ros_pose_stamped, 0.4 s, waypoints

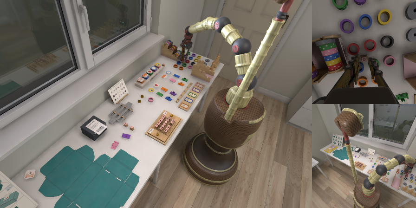R 735 -183 59, -1 0 -100, -99 -14 1, 28. Base. Camera -306 1141 1085, 50 -48 -72, -64 -77 7
pose: {position: {x: 0.7351, y: -0.1834, z: 0.0587}, orientation: {x: 0.756, y: -0.655, z: -0.003, w: 0.001}}
gripper: {position: 0.0275}
base: {forward: 0.0000, left: 0.0000, turn_left: 0.000}

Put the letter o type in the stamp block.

pose: {position: {x: 0.7357, y: -0.1804, z: 0.0549}, orientation: {x: 0.767, y: -0.641, z: -0.004, w: 0.001}}
base: {forward: 0.0000, left: -0.0001, turn_left: 0.000}
